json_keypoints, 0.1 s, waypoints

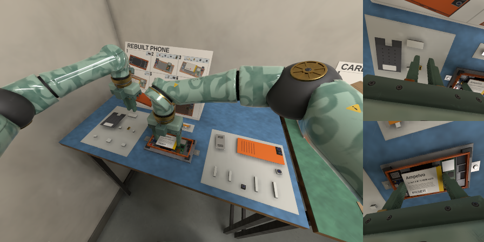R 471 104 34, 0 0 -100, -18 -98 0, 78. L 591 288 73, -1 0 -100, -21 -98 0, 18. Base. Head 8 46. Camera 174 11 455, 69 9 -72, 13 -99 0
{"right": {"points": [471.0, 104.7, 154.3, 480.2, 152.8, 34.2, 462.3, 56.0, 34.4]}, "left": {"points": [592.1, 287.7, 192.7, 587.4, 269.5, 72.6, 595.4, 306.7, 72.7]}, "base": [0.0, 0.0, 0.000], "head": [0.132, 0.801]}

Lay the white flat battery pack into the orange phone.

{"right": {"points": [470.9, 105.8, 149.7, 480.5, 152.3, 29.6, 462.1, 58.7, 29.8]}, "left": {"points": [592.6, 287.5, 192.3, 587.7, 269.7, 72.3, 595.7, 306.8, 72.4]}, "base": [-0.5, -0.1, 0.000], "head": [0.123, 0.806]}
